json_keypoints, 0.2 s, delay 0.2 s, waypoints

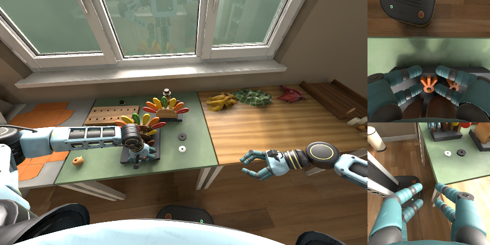R 323 -231 134, 2 73 -69, 100 -1 2, 23, tips 19 -20 131, 19 20 131, -19 20 131, -19 -20 131. L 358 230 23, -1 1 -100, -20 98 1, 21, tips 19 19 109, 19 -18 109, -19 -19 109, -19 19 109. Base. Camera 128 7 634, 62 6 -78, 9 -100 0
{"right": {"points": [320.6, -318.1, 216.5, 301.8, -230.5, 133.8, 345.1, -231.1, 134.7], "thumb": [18.5, -19.7, 130.7], "index": [18.6, 19.8, 131.4], "middle": [-18.6, 19.7, 130.9], "ring": [-18.6, -19.8, 131.1]}, "left": {"points": [359.1, 229.6, 143.0, 353.9, 250.2, 23.1, 362.2, 210.4, 22.8], "thumb": [18.6, 18.7, 109.1], "index": [18.6, -18.3, 108.9], "middle": [-18.6, -18.8, 108.9], "ring": [-18.6, 18.9, 108.9]}, "base": [0.0, 0.0, 0.000]}

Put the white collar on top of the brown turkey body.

{"right": {"points": [321.2, -317.2, 216.7, 301.8, -229.7, 133.9, 345.7, -230.2, 134.8], "thumb": [18.5, -20.1, 130.7], "index": [18.6, 21.5, 131.1], "middle": [-18.6, 19.3, 130.9], "ring": [-18.6, -19.3, 131.2]}, "left": {"points": [358.4, 230.4, 177.6, 353.1, 250.7, 57.6, 362.1, 209.3, 57.6], "thumb": [18.6, 18.6, 109.6], "index": [18.6, -19.9, 108.5], "middle": [-18.6, -18.9, 109.5], "ring": [-18.6, 19.1, 109.7]}, "base": [-0.1, 0.1, 0.000]}
